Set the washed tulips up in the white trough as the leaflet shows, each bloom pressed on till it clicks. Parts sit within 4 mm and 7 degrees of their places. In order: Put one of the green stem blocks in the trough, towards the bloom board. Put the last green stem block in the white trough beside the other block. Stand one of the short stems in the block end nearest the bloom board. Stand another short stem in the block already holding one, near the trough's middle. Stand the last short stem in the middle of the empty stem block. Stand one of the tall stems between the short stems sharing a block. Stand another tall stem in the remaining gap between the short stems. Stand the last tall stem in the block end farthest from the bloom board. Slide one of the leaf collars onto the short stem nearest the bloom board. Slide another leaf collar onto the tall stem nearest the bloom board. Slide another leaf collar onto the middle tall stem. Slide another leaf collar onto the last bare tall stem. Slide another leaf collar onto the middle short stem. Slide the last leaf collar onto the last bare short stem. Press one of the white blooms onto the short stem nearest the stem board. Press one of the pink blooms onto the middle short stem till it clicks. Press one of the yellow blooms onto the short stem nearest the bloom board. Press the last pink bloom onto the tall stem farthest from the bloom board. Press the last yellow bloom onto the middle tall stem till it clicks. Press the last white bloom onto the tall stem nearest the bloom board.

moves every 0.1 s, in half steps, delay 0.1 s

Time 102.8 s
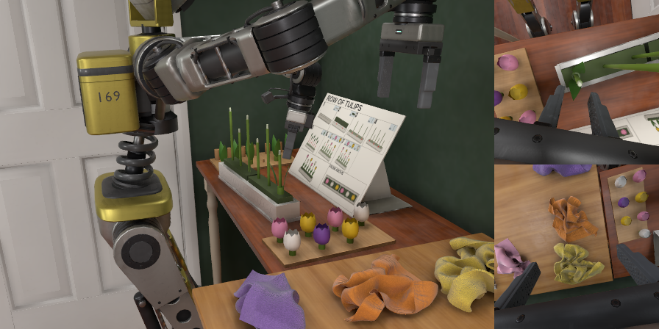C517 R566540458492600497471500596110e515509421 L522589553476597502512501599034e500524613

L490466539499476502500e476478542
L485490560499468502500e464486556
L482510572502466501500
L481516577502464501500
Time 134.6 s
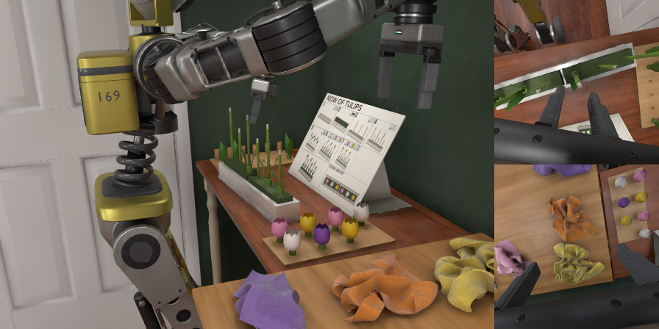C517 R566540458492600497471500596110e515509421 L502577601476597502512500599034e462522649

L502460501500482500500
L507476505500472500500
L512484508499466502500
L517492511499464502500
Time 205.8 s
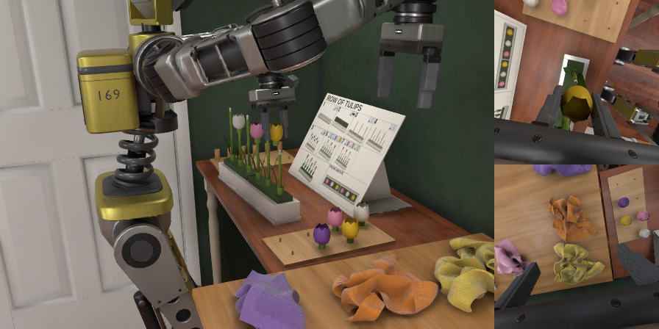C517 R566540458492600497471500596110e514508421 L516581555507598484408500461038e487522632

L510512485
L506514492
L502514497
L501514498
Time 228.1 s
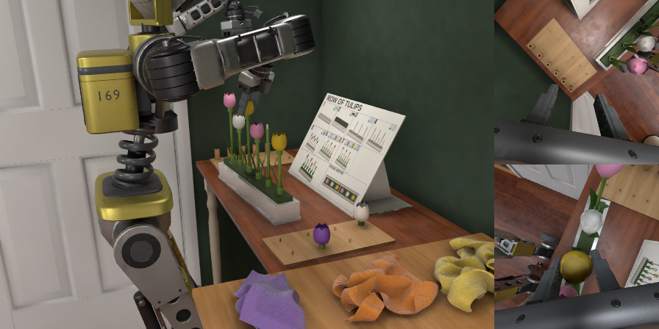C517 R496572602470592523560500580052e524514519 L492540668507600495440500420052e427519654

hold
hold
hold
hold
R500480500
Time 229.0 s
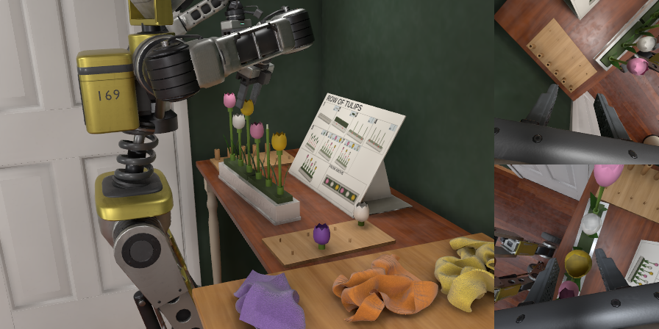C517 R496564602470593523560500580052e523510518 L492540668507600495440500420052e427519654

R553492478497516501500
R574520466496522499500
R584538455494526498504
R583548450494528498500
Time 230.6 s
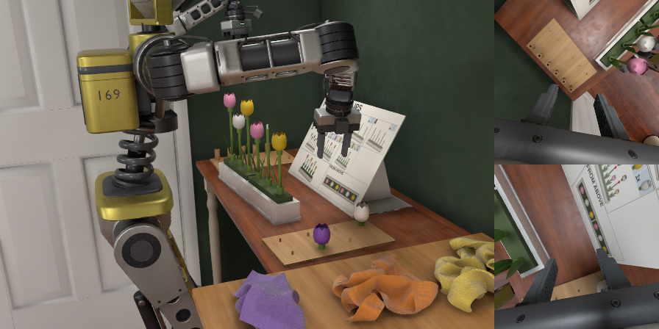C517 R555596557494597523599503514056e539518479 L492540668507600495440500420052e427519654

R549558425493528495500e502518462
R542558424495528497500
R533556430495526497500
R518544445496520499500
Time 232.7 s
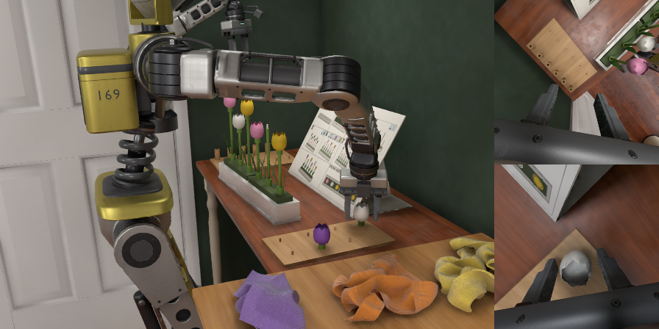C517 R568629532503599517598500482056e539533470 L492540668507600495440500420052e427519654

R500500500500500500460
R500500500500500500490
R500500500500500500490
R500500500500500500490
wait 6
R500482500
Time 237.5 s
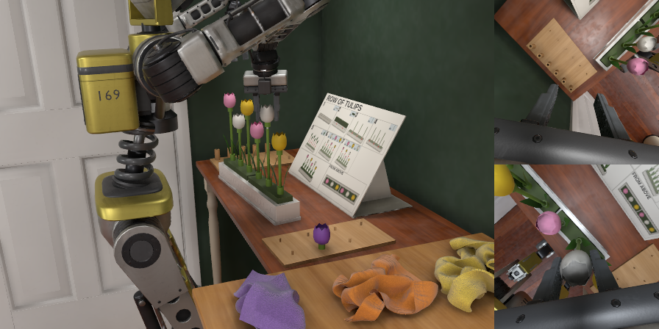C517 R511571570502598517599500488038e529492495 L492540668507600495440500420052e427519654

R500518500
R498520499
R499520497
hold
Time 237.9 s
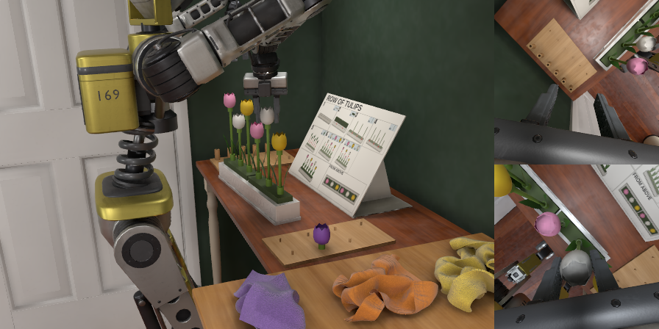C517 R511572570503598518599500488038e529493495 L492540668507600495440500420052e427518654

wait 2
R499510497
R499502497497500501514
R500500500
hold
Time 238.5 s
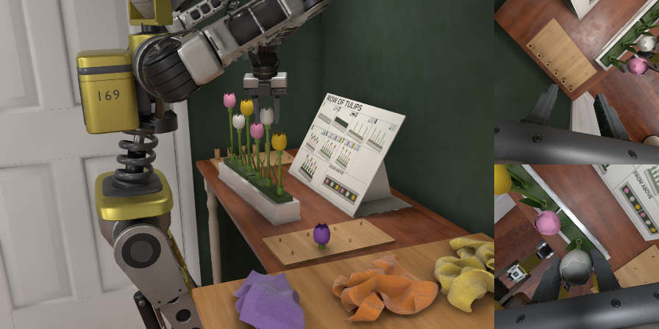C517 R511573569502598517599500488053e529493495 L492540668507600495440500420052e427519654

hold
hold
hold
R500480500e493486495
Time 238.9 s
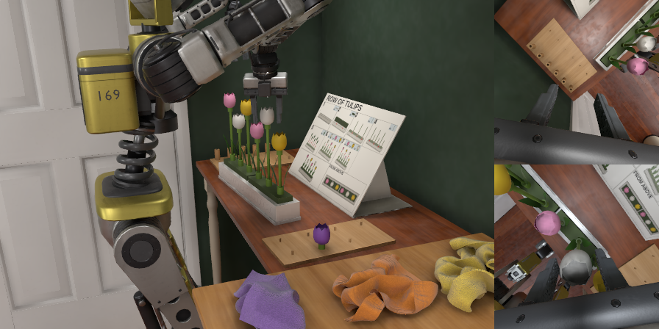C517 R511572570502599517599500488052e529493496 L493540668507600495440500420052e427519654

R500458500e492476487
R502438497
R505428489
R516436462
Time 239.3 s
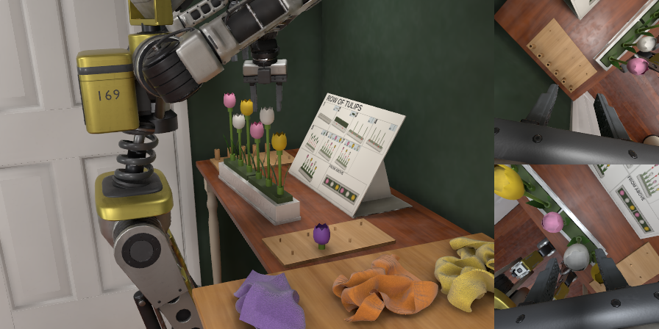C517 R511562569502599517599500488052e527489493 L492540668507600495440500420052e427519654

R528454434
R534470414497500501500
R537480404497500501540
R539486401497500501540e498504397
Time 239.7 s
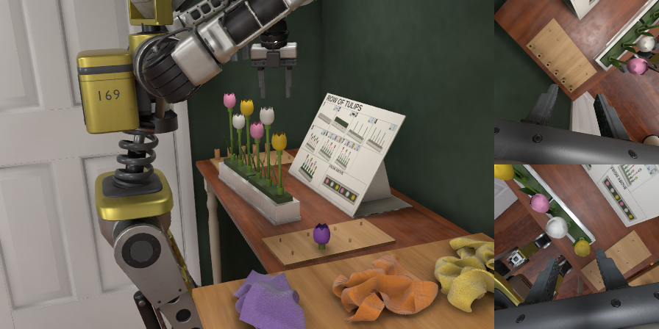C517 R517552554502599516599500488052e528485478 L493540668507600495440500420052e427519654

R540490399497500501540e491508397
R540490399497500501525
R539492401497500501500
R539492401
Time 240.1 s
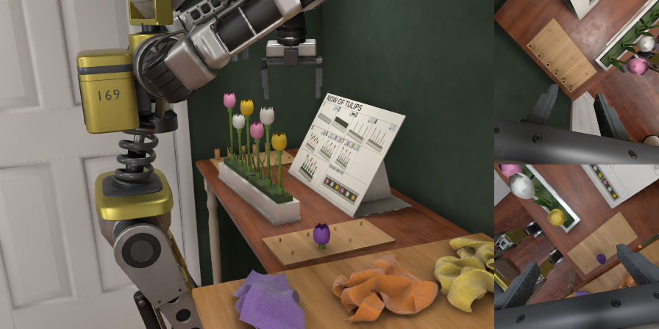C517 R526550532502599516599500488110e527488454 L492540668507600495440500420052e427519654

R540490399496500499500
R540490399e463530416
R542492400496500502500e460532424
R542492400e460536431
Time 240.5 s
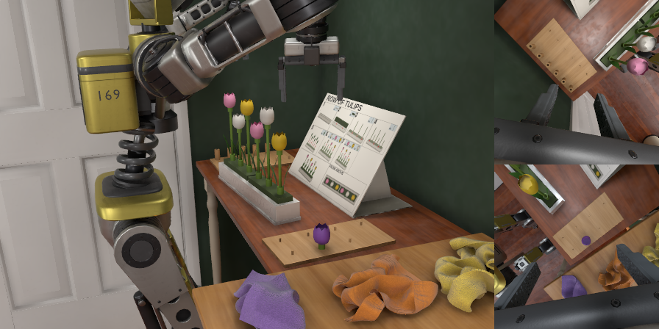C517 R534548509502599514599500488110e520495433 L492540668507600495440500420052e427519654

R540492399496500499500
R540492399
R542490400
R542490400497500501500
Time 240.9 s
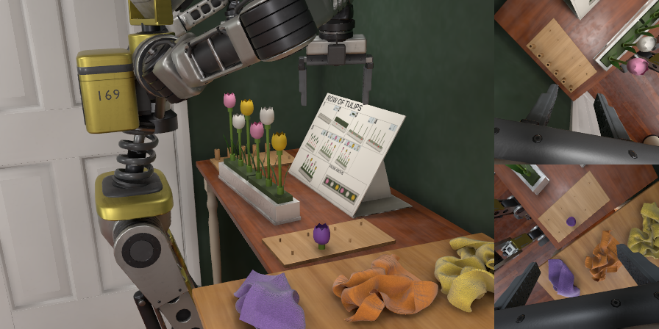C517 R543546487501599513599500488110e511504419 L492540668507600495440500420052e427518654

R543490398
R543490398496500499500
R542490400
R542490400
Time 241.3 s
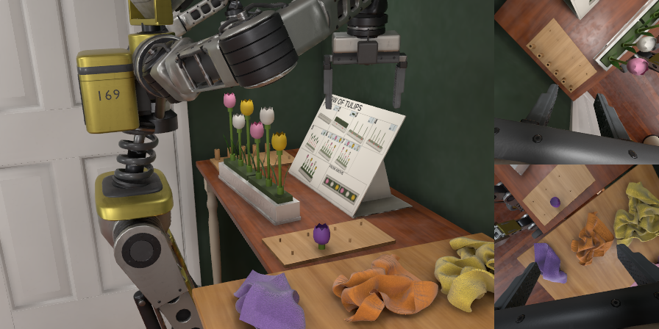C517 R552543465501599511599500489110e503512411 L492540668507600495440500420052e427519654

R542490400496502499500e487508491
R540490402e489498495
R538490409496500499500
R529492430
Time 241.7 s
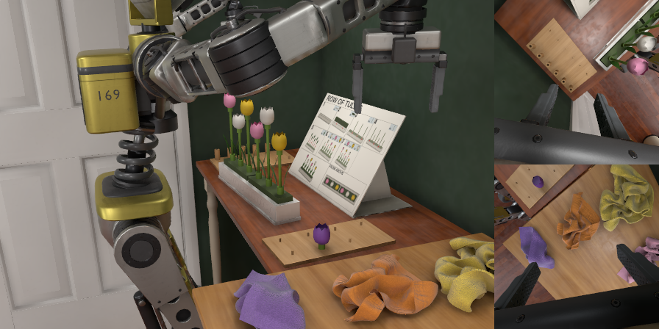C517 R560541444501599510599500488110e500514409 L492540668507600495440500420052e427519654

R520494453
R511496476
hold
R503500499
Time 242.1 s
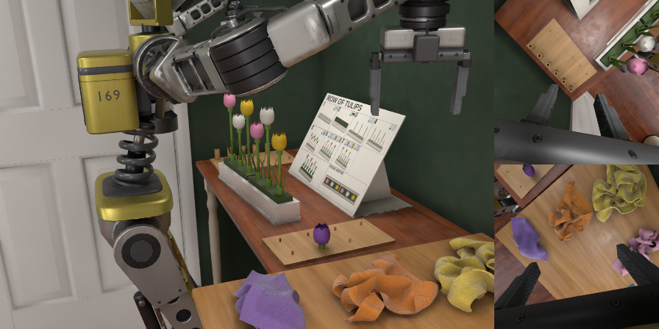C517 R564540435501600509599500488110e500514409 L492540668507600495440500420052e427519654

hold
hold
hold
hold
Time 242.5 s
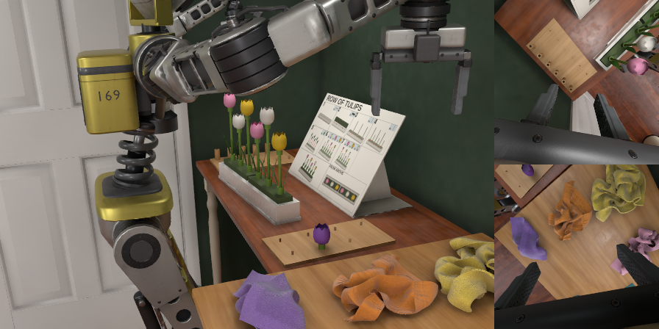C517 R564540435501600509599500488110e500514409 L492540668507600495440500420052e427519654

hold
hold
hold
hold
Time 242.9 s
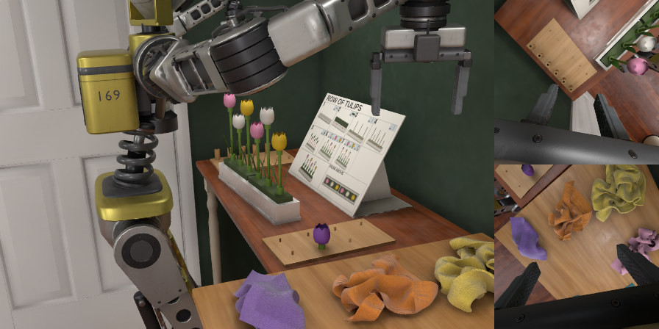C517 R564540435501600509599500488110e500514409 L492540668507600495440500420052e427519654

done
